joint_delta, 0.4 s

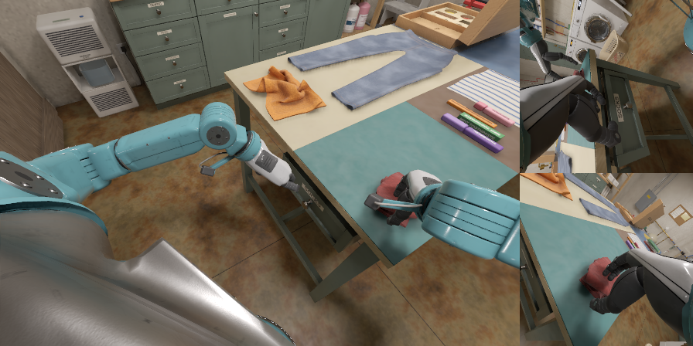R joints 91 29 -96 120 34 -86 93, 500 -62 871, 9 1 -100, 99 5 9, 53, tips 15 13 124, 21 81 125, 4 80 125. L joints 26 51 -28 125 64 -61 -54, 450 188 820, 45 2 -89, -3 100 1, 24, tips 16 -18 111, 17 -70 107, 6 -43 73. Torso joints 240. Base. Camera 156 42 1285, 49 34 -80, 58 -82 0

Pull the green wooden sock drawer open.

R548535536487621581346512t500492500i500508500m500508500 L349493499511333689440502t500499495i499496501m500500500 B500500500
